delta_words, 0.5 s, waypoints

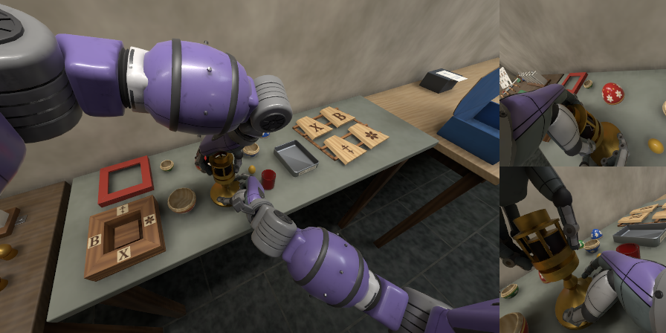R -58 459 313, -73 59 35, 43 -1 90, 46, tips 23 6 124, 19 89 126, 6 45 63, -10 43 56. L -68 359 318, 0 100 0, 97 0 -23, 51, tips 15 -14 124, 22 -79 125, 5 -81 125, -12 -73 121. Base. Head -10 49. Camera 1294, 0 75 66, 100 0 0

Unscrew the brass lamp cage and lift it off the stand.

R right 1 near 1 tipnear 1 cw 1 tipright 1 open 2t494496500i498502500m500499507r500498507 L up 22 away 1 tipaway 0 close 15t502464490i498521495m500512498r500503499 B500500500
